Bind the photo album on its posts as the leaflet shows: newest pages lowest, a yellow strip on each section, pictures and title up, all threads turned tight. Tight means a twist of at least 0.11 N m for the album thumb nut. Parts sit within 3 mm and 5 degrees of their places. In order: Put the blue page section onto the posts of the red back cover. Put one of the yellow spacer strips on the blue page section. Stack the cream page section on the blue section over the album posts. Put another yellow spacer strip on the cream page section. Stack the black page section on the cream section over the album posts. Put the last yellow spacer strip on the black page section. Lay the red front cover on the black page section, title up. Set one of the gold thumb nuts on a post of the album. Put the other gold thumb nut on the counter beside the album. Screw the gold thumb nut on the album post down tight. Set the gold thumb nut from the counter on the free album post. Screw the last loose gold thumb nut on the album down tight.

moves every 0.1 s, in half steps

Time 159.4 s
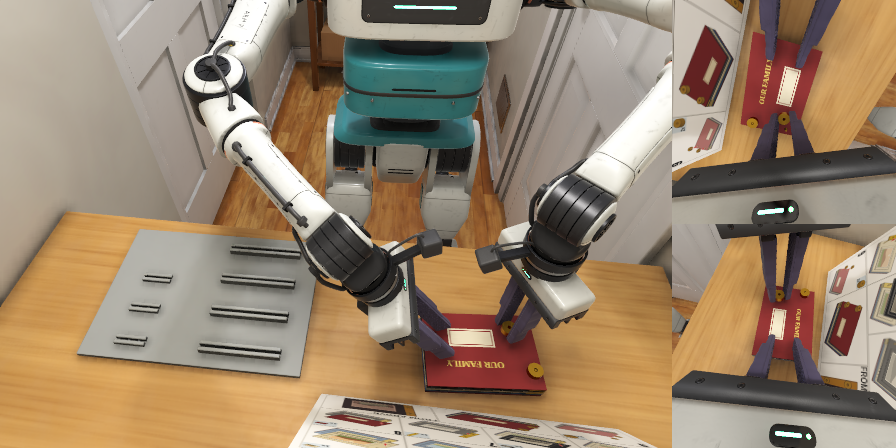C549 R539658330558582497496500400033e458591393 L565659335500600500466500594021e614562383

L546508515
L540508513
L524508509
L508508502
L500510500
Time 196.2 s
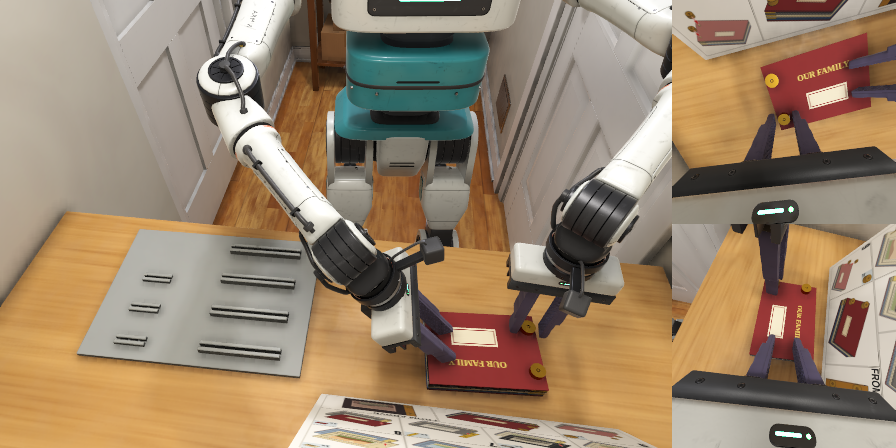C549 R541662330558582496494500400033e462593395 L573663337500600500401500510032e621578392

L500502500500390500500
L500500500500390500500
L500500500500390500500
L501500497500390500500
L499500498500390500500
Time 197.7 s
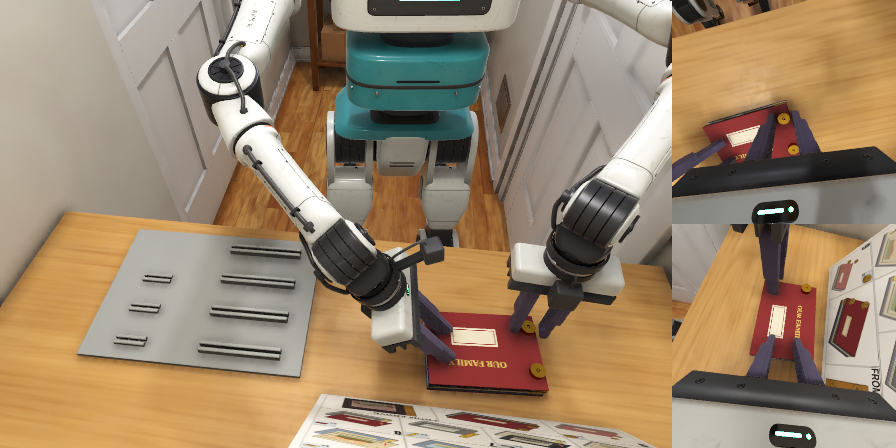C549 R541662330558582496494500400033e462593395 L573663337500600500599500489032e620574392

L500502500500390500500
L500502500500390500500
L500500500500390500500
L499500498500390500500e494486501
L500500500500390500500
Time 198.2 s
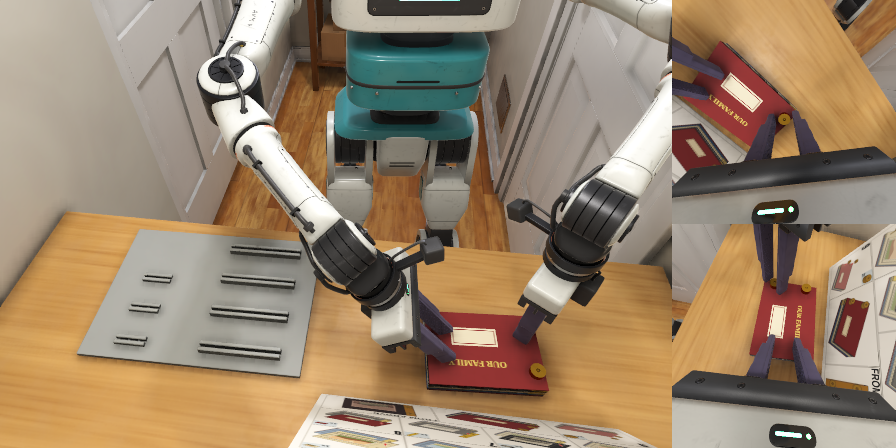C549 R541662330558582496494500400033e462593395 L573663337500600500559500581032e618572392

L502500499500390500500
L500502500500390500500
L500502500500390500500
L499500498500390500500
L500500500500416500500
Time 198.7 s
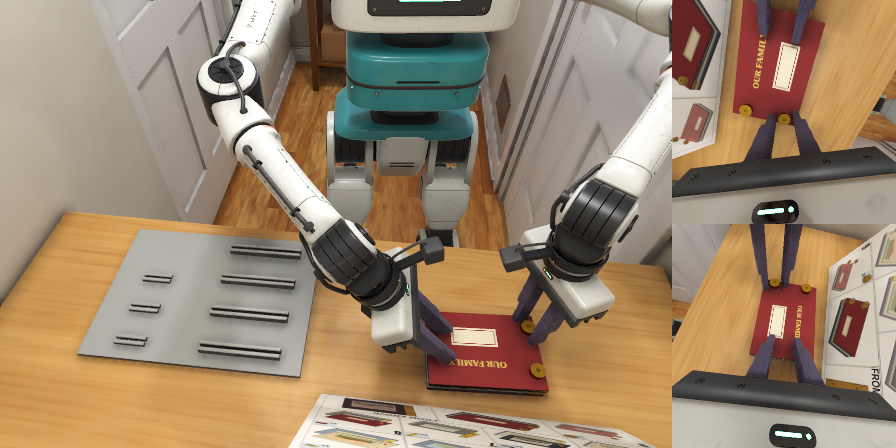C549 R541662330558582496494500400033e462593395 L573663337500600500459500591032e617569392

L500500500500460500500
hold
hold
L500500500500500500483
hold
hold
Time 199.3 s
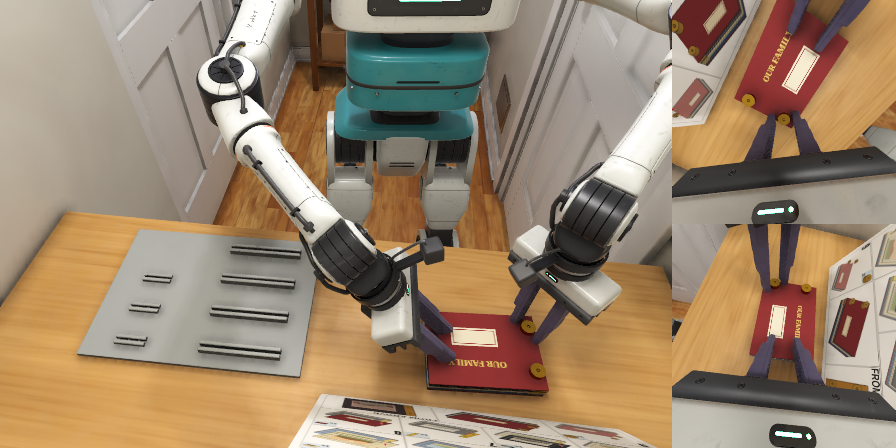C549 R541662330558582496494500400033e462593395 L573663337500600500444501583030e617569392

hold
hold
hold
L500502500501508502491
L500502500501548502500
L500502500502588499500
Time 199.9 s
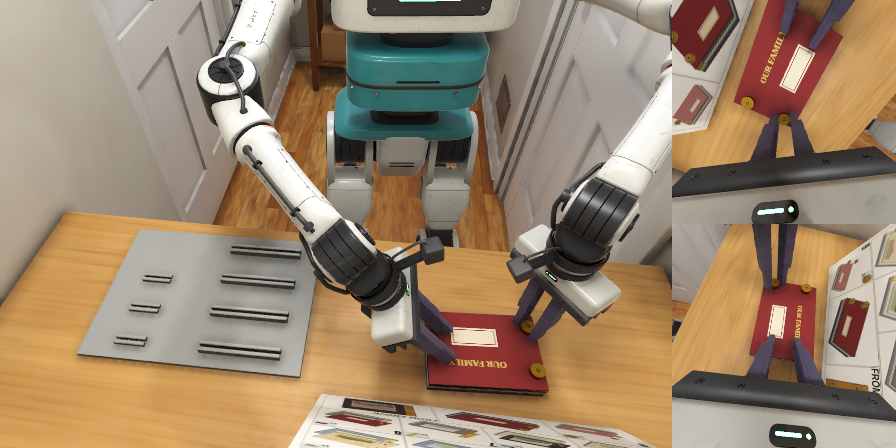C549 R541662330558582496493500400033e462593395 L573663337500600499457500590021e617569392

L502502499502606499500
L501502497500610500500e499504498
L501502497500610500500
L501502497500610500500
L501502497500610500500
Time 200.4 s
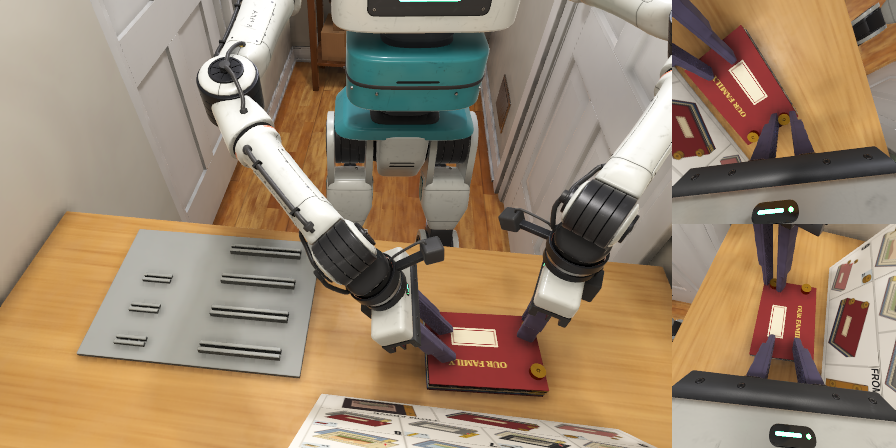C549 R541662330558581496493500400033e462593395 L573663337500600500555500583021e618571392

L499500498500610500500
L499500498500610500500
L499500498500610500500
L499500498500610500500
L499500498500610500500
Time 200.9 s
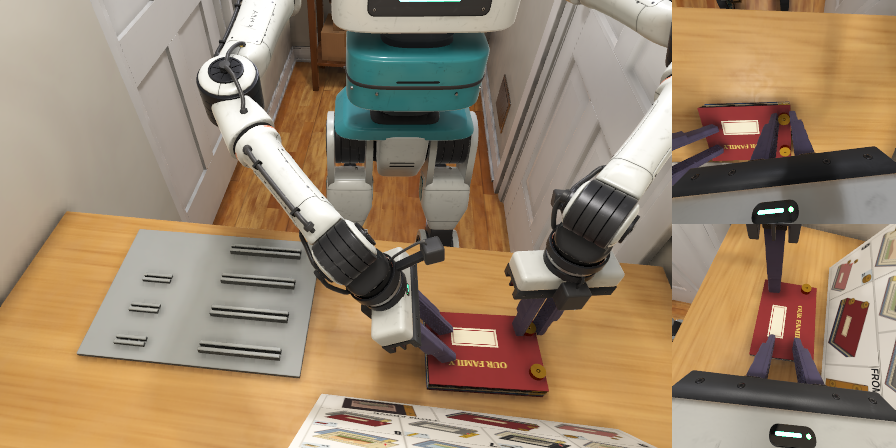C549 R541662330558582496493500400033e462593395 L573663337500600500600500494021e619574392

L499500498500610500500
L499500498500610500500
L500500500500612500500
L500500500500612500500e499500498
L498500501500610500500
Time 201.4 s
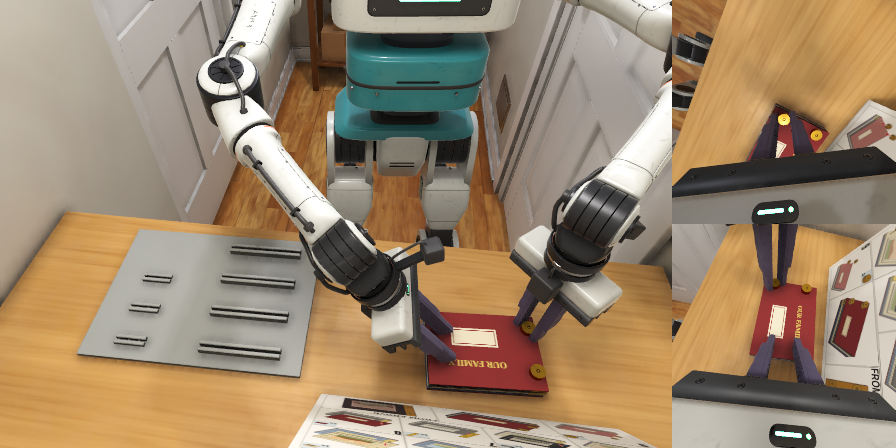C549 R541662330558582496493500400033e462593395 L573663337500600500544500410021e620576392

L498500501500610500500
L498500501500610500500
L498500501502610499500
L498500501502610499500
L498500501500610500500
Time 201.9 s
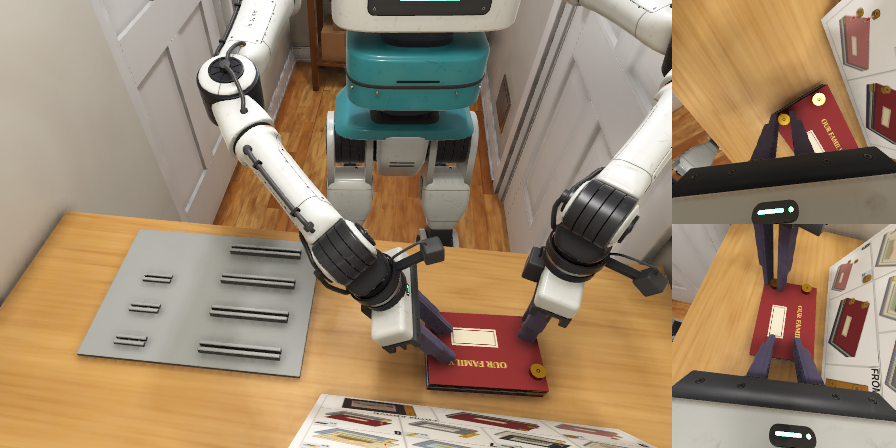C549 R541662330558582496494500400033e462593395 L573663337500600500445500417021e621577392

L500500500500610500500
L500500500502612499500
L500500500502612499500
L500500500502610499500
L500500500500610500500e499498498
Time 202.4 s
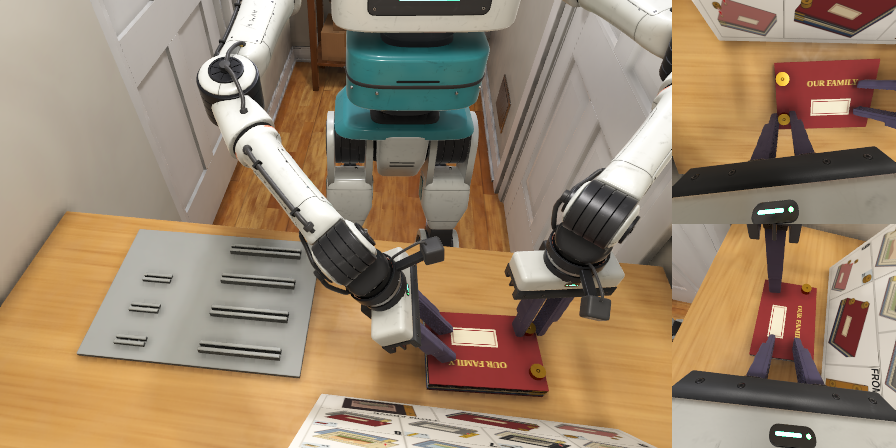C549 R541662330558582496494500400033e462593395 L573663337500600500400500506021e621579392

L500500500500604500500
L500500500500566500500
hold
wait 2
L500500500500500500511
hold
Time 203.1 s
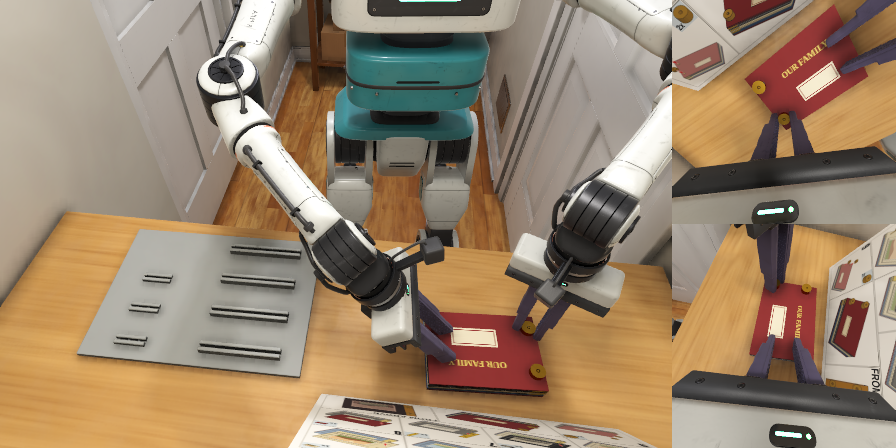C549 R541662330558582496494500400033e462593395 L573663337500600500415500553021e621579392

hold
hold
hold
hold
L500502500500476500500
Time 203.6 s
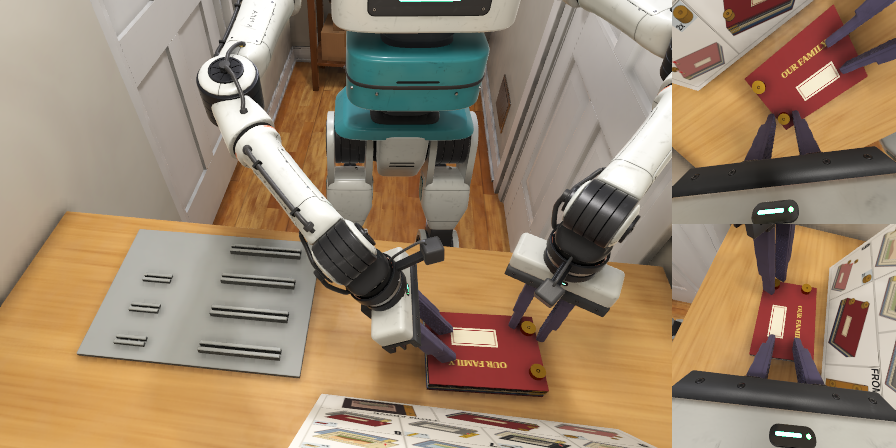C549 R541662330558582496494500400033e462593395 L573663337500600500414500551032e621579392

L500502500500434500500
L500500500500404500500
L499500498500396500500
L499500498500396500500
L500500500500394500500e496492497
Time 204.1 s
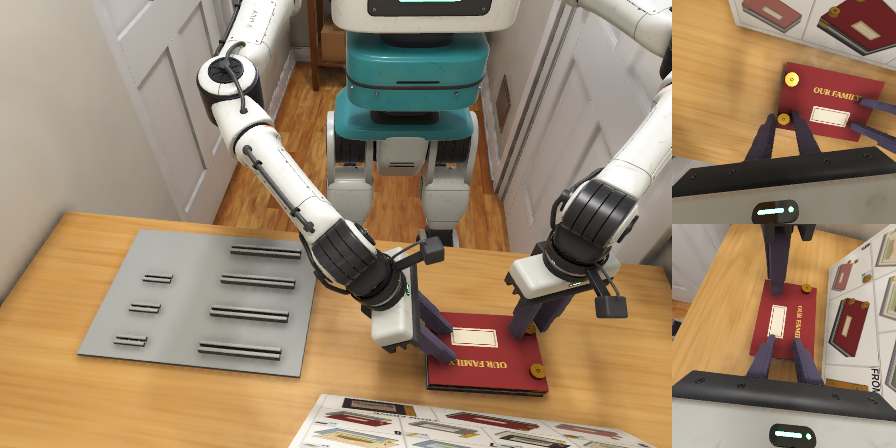C549 R541662330558582496494500400033e462593395 L573663337500600500407500464032e621579392

L502500499500394500500
L500500500500394500500
L500502500500394500500
L500500500500396500500
L500500500498396501500e497490499
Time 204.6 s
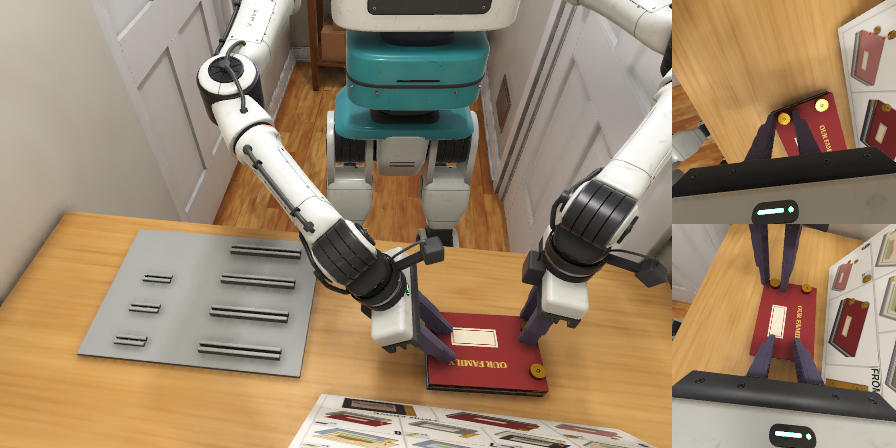C549 R541662330558582496494500400033e462593395 L573663337501600500480500402032e620577392

L499500498498394501500
L499500498500394500500
L502500499500394500500
L500502500500394500500
L500500500498396501500
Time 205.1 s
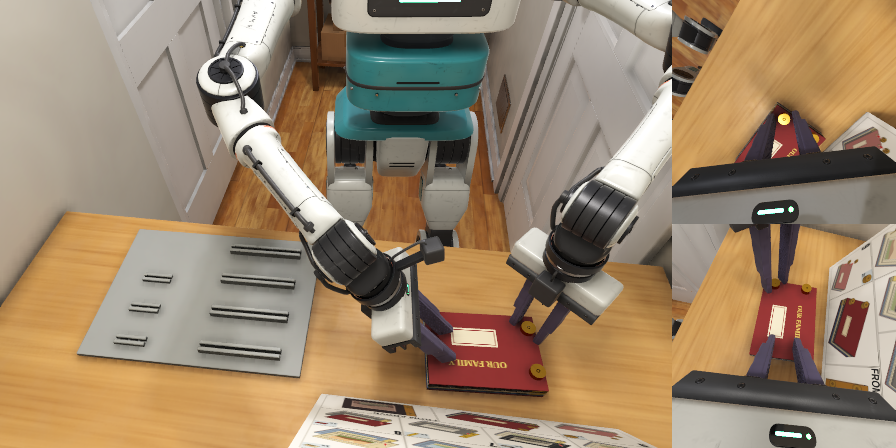C549 R541662330558582496493500400033e462593395 L573663337501600500572500431032e620576392

L500500500498420501500
L500500500500460500500
hold
hold
hold
L502502499500502500483
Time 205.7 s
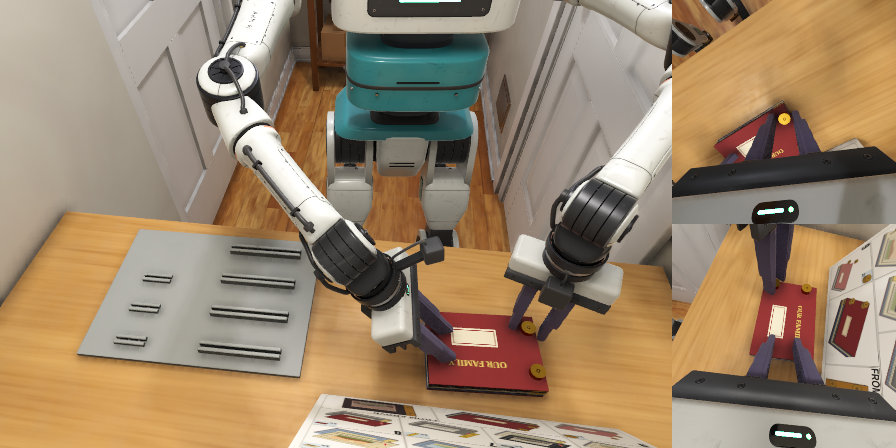C549 R541662330558582496493500400033e462593395 L573663337500600500588500453032e620575392

hold
hold
hold
hold
hold
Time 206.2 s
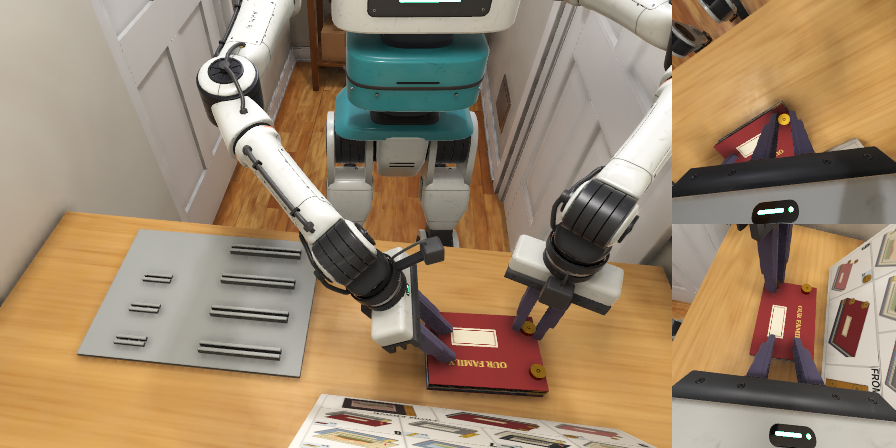C549 R541662330558582496493500400033e462593395 L573663337500600500588499453021e620575392

L500500500500524500500
L500500500500566500492
L500500500500596500500e503500501
L500500500502606499500
L500500500502608499500
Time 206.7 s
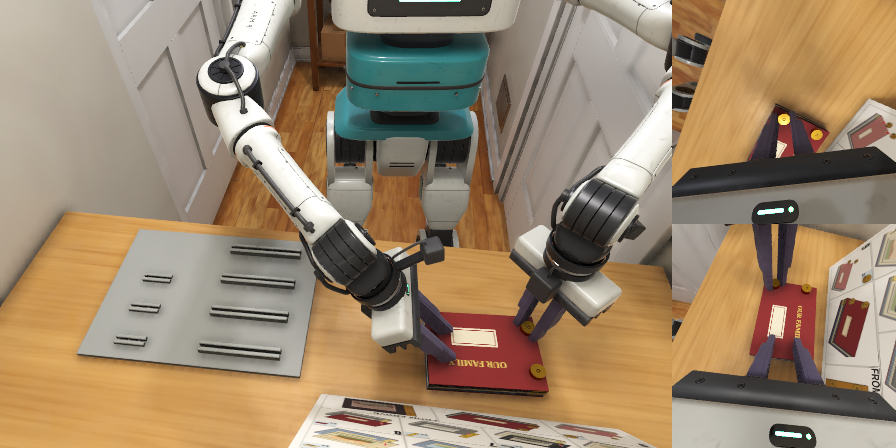C549 R541662330558582496493500400033e462593395 L573663337500600500543499410021e620576392

L499500498500608500500
L497500499501608502500
L498500501501608502500
L500500500500608500500
L502500499501608497500
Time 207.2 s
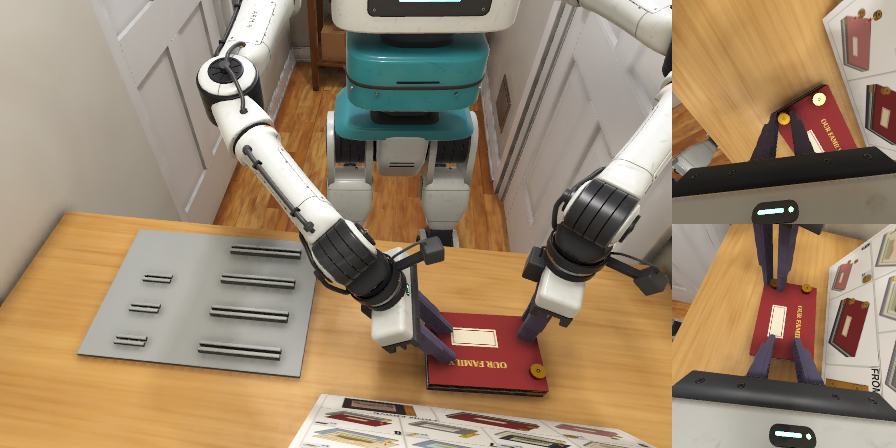C549 R541662330558582496493500400033e462593395 L573663337500600500446499416021e621578392

L500500500502608499500e497500499
L500500500500608500500
L500500500500608500500
L500502500500606500500
L500502500500608500500
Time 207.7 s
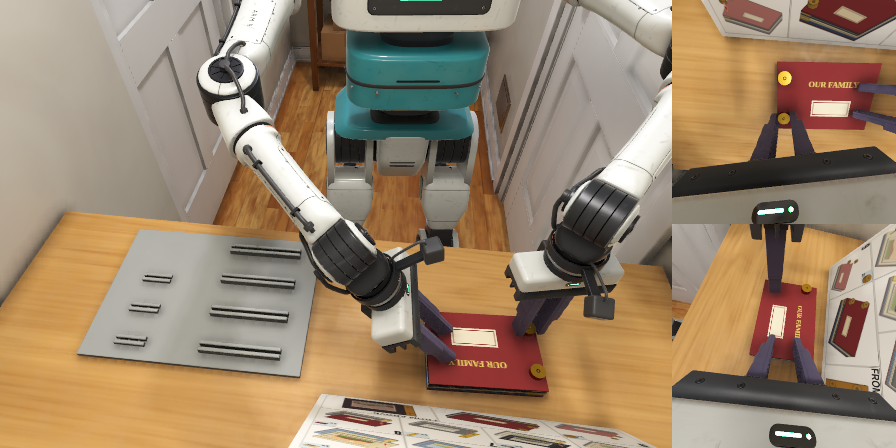C549 R541662330558581496493500400033e462593395 L573663337500600500400500501022e621579392

L499500498500608500500
L499500498500584500500
L500500500500542500500
hold
hold
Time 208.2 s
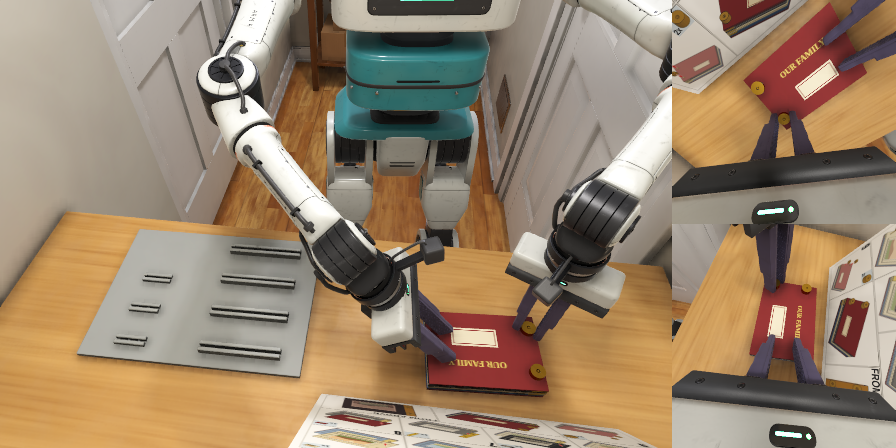C549 R541662330558582496493500400033e462593395 L573663337500600500417500556021e622580393

R498506501501500502527 L500500500500500500539
hold
hold
hold
hold
hold
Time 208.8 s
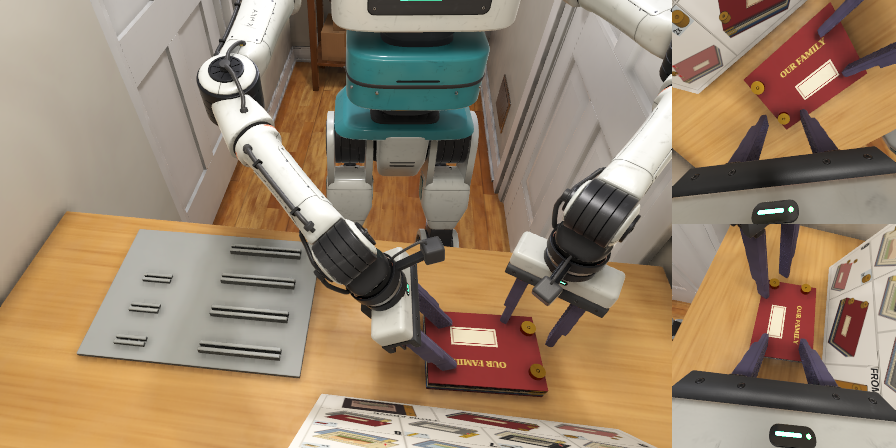C549 R540662330557582496493500400060e462593395 L573663337500600500417500556060e622580393

R499502503 L499498498
R499484503 L500482500
R499460503 L500462500
R494438501 L498448501
R487430500 L496442502
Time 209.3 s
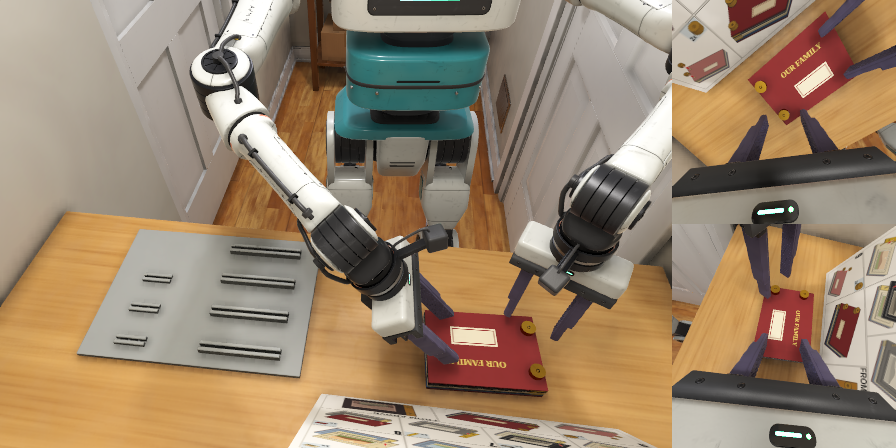C549 R540654331557582496493500400060e460589395 L573656337500600500417500556060e622576393

R479424502e472458503 L493434499e496464500
R472424503e471456504 L488430499e488458499
R472434503e476464506 L483426502
R479452502 L483428502
R489476501 L485442501502500499500
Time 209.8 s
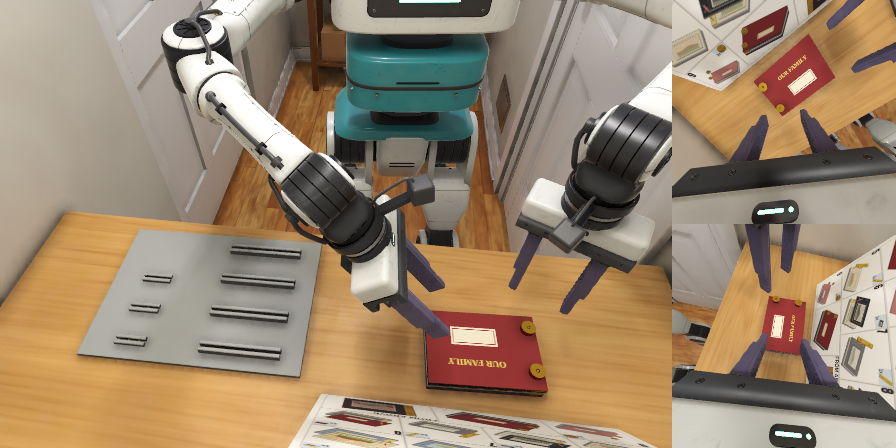C549 R533636331557582496493500400060e453579396 L569637337500600499417500556060e620566393

R497492499 L489458501
L494478501
hold
hold
hold
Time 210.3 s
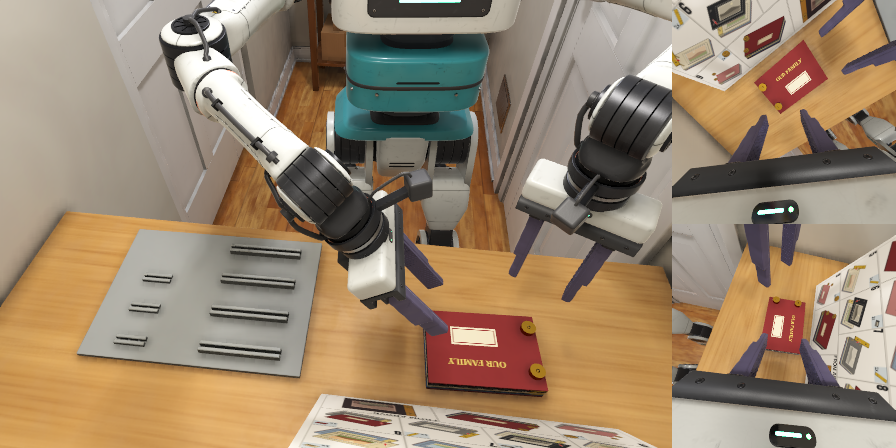C549 R533635331557582496493500400060e453579396 L568631338500600500417500556060e618564393

L500500500
hold
hold
hold
hold
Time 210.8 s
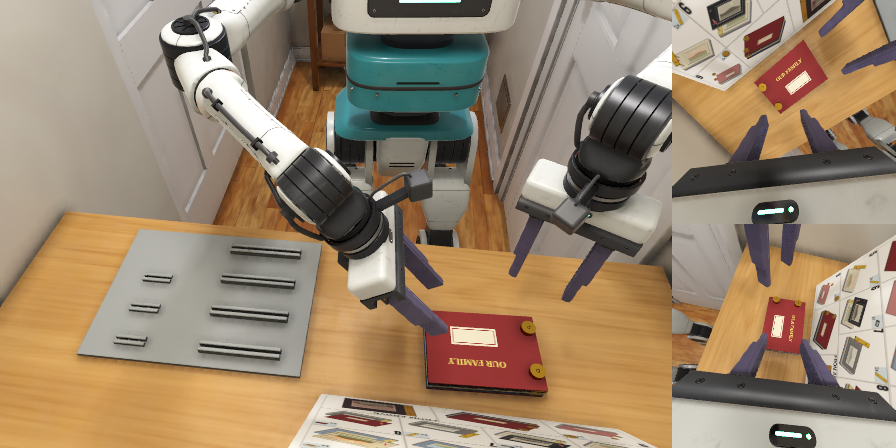C549 R533635331557582496493500400060e453579396 L568631338500600500417500556060e618564393

done
